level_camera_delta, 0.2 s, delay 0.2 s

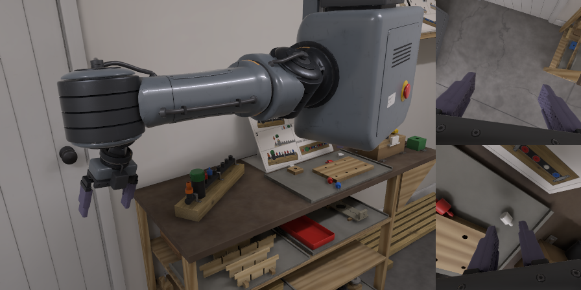R 537 619 1573, 15 99 3, 26 -6 96, 32. L -285 423 746, -34 94 8, 73 21 65, 94. Base. Camera 692, -2 36 93, 100 5 0

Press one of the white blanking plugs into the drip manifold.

R493505499492454492500 L500500500 B500500500
